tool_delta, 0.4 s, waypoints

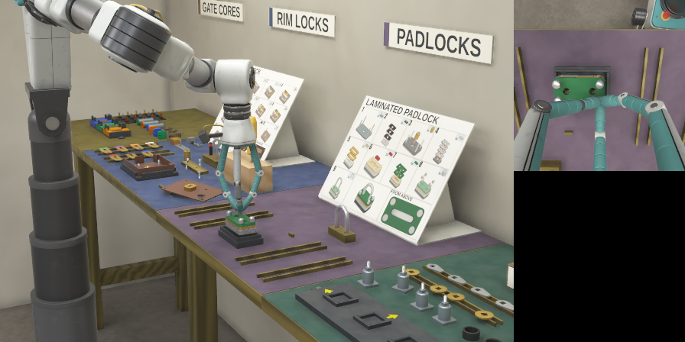R -43 560 1750, 1 100 0, 6 0 100, 0, tips 0 -5 199, 7 4 199, -4 4 199. Base. Camera 628, 0 26 96, 100 1 0

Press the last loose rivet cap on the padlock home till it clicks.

R500499493500501500507t500494501i503502500m495502500 B500500500
